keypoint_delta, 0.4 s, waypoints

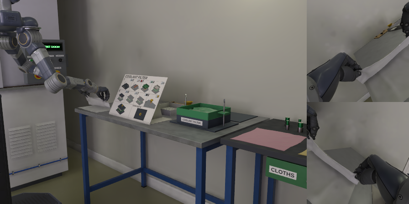R -364 324 2016, 19 87 46, 47 -49 73, 0, tips 12 44 124, 21 46 124, 2 50 127, -13 47 122, -27 49 109. L -523 325 2189, 46 87 17, -75 49 -45, 0, tips 13 -46 124, 22 -52 126, 3 -51 125, -13 -47 122, -28 -49 109. Base. Camera 1270, 0 17 99, 100 1 0

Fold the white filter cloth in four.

R482519483503499505502498504t510542473i496477487m503484490r500500500l500500500 L481520485505497501504496501t509458473i497527486m502513493r500500500l500499500 B500500500
